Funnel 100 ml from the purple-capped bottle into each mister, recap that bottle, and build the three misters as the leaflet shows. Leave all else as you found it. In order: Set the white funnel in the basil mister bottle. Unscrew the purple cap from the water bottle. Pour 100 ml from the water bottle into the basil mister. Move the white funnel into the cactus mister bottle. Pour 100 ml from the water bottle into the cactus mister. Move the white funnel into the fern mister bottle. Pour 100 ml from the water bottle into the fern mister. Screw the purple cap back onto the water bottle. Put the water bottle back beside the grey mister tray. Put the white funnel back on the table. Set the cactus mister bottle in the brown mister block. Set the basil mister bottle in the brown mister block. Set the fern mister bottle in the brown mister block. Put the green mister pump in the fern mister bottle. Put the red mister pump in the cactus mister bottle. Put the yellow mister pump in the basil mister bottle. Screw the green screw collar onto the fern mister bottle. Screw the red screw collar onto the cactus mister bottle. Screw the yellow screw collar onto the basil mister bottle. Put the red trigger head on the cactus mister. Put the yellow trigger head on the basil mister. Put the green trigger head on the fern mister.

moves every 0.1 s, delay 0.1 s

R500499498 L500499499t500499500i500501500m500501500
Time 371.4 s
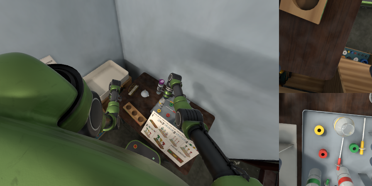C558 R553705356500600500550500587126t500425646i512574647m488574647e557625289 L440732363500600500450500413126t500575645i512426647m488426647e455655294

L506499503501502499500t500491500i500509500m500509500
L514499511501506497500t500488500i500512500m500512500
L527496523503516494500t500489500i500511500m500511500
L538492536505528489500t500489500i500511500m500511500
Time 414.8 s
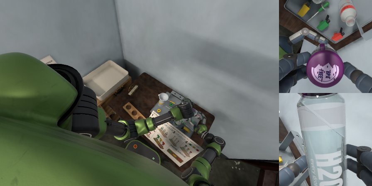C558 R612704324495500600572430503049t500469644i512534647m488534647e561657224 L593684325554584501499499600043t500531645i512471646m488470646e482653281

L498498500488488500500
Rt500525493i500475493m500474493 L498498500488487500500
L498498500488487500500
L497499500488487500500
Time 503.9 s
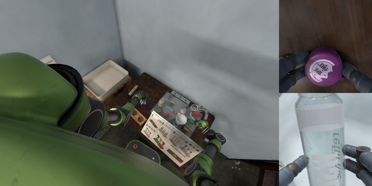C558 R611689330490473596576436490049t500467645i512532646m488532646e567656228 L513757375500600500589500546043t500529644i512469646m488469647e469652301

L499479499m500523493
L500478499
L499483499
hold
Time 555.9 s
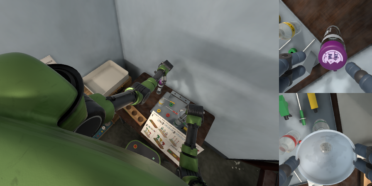C558 R585697320482598499423486438078t500453645i512548647m488548646e555657229 L553697407517598487493514599052t500536646i512466646m488466646e495630327

R488471519494525544500 L488474449468487463500t500488498i500509499m500509499
R488476519494527546500 L486477437466488462500t500498500i500501500m500501500
R488480519494527547500 L483480428465489462500t500489498i500509499m500509499
R488484518494527547500 L481481424463490462500t500500501i500501501m500501501
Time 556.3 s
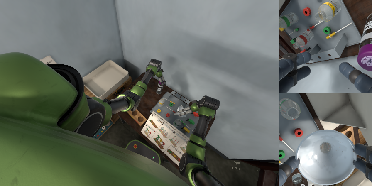C558 R580689326438578505426444462078t500453645i512548647m488548646e564654240 L550690389556574463493549587040t500528644i512471646m488471646e480642317

R488486517494527547500 L479480424462491463500t500493499i500506499m500506499
R487489517494527547500 L480479429462491464500t500504502i500498501m500498501
R487490517494527547500 L481478436463492466500t500503501
R486490517494527546500 L485481448469493471500
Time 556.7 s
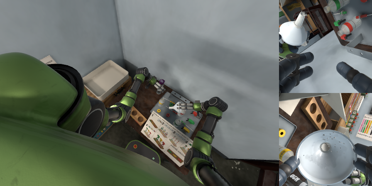C558 R576685332413545521451414482078t500453645i512548647m488548646e569652244 L546684369579535450507576565035t500526645i512474646m488474646e470650307

R485490517495526544500 L488484461475494477500i500499500m500499500
R486489516496522537500 L493490476484496485500
R488489513497517527500
R492491509498510516500
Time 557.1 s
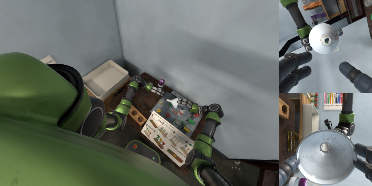C558 R571681338410506543491400496078t500453645i512548647m488548646e570652243 L543679357587503450523586545040t500529645i512472647m488472647e464654295

L499499498
hold
hold
hold
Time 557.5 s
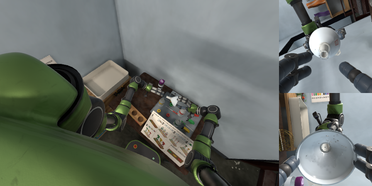C558 R570679340413498549501400497078t500453645i512548647m488548646e569653242 L543679357587500450525587543040t500529645i512472647m488472647e463655294

hold
hold
hold
L500500499
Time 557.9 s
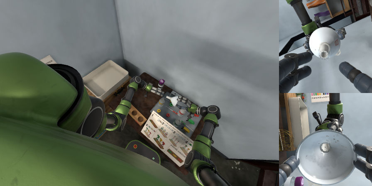C558 R570679340413498549501400497078t500453645i512548647m488548646e569653242 L543679357587500450525587543040t500529645i512472647m488472647e463655295

hold
hold
hold
L504500496
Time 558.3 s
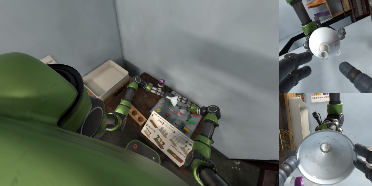C558 R570679340413498549501400497078t500453645i512548647m488548646e569653242 L543679357587500450525587543040t500529645i512472647m488472647e463655295

L508500492
L516500486
L522500483501499500500
L523500482
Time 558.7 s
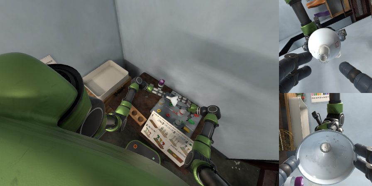C558 R570679340413498549501400497078t500453645i512548647m488548646e569653242 L546679354587500450525587543040t500529645i512472647m488472647e464655293

L521500485
L515500488
L511500492
hold
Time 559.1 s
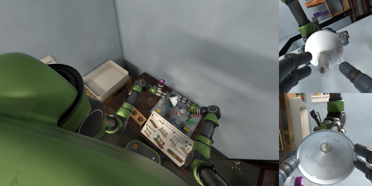C558 R570679340413498549501400497078t500453645i512548647m488548646e569653242 L552679350587501451524586544040t500529645i512472647m488472647e464655291

hold
hold
L500499499t500496500i500504500m500504500
Lt500495500i500505500m500505500
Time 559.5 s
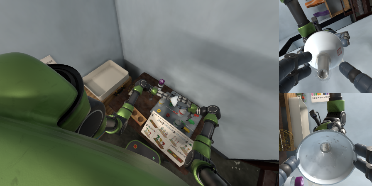C558 R570679340413498549501400497078t500453645i512548647m488548646e569653242 L554679349587500451524586544040t500529645i512472647m488472647e465655290

Lt500495500i500505500m500505500
Lt500495500i500505500m500505500
Lt500495500i500505500m500505500
Lt500495500i500505500m500505500
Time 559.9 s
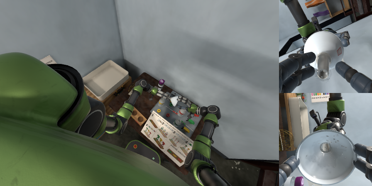C558 R570679340413498549501400497078t500453645i512548647m488548646e569653242 L554679349587500451524586544027t500522645i512478647m488478647e465655290

Lt500495500i500505500m500505500
Lt500495500i500505500m500505500
Lt500495500i500505500m500505500
Lt500495500i500505500m500505500
